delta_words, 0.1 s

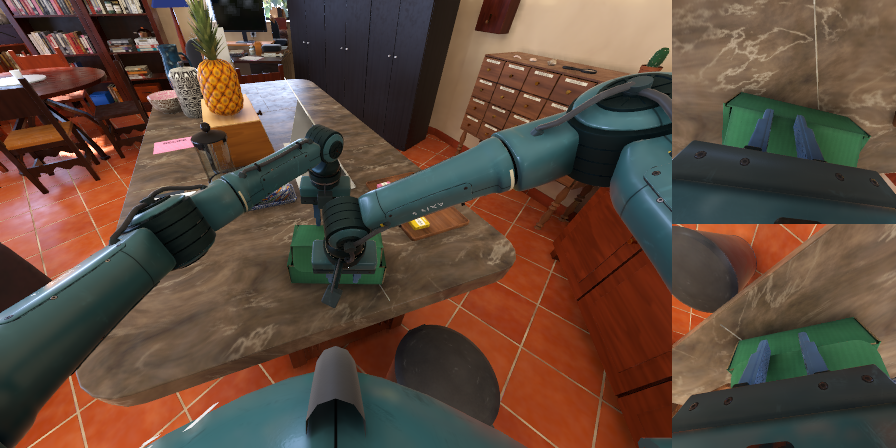R 16 442 312, 1 97 25, -100 1 1, 40. L -24 428 472, 0 100 3, 100 0 0, 30. Base. Head 0 43. Camera 510, 0 68 73, 100 0 0

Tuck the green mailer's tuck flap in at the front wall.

R right 1 up 11 away 22 tipaway 0 L down 11 near 2 tipnear 1 E501500
